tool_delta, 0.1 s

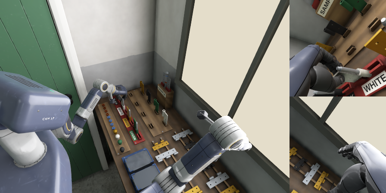R 301 579 355, 0 100 0, 83 0 55, 96, tips 15 -12 123, 21 106 124, 4 106 125, -13 107 122, -28 104 102. L -155 801 889, -7 95 31, -90 7 -43, 0, tips 16 -39 124, 24 -53 126, 6 -53 125, -10 -43 56, -22 -42 51. Base. Camera 1749, 0 66 75, 100 0 0

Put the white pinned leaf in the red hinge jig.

R500500500500500500500 L500500500500500500500t500501500i500499500m500499500r500500500l501501500
